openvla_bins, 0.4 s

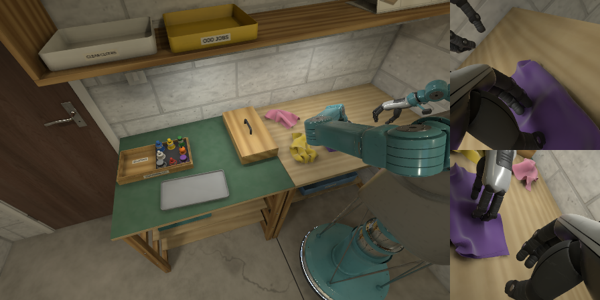R 787 -146 1018, 6 66 75, -82 -39 41, 30, tips 15 24 124, 21 69 125, 4 69 125. L 622 -55 1067, 9 66 74, -97 21 -7, 38, tips 15 -22 123, 21 -75 125, 4 -75 125. Base. Camera 1609, -6 -66 -75

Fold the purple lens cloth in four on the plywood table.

128 128 128 128 128 128 81 128 128 128 128 128 128 128 128 128 128 128 128 128 128 128 77 129 115 127 128 134 128 128 131 128 128 128 128
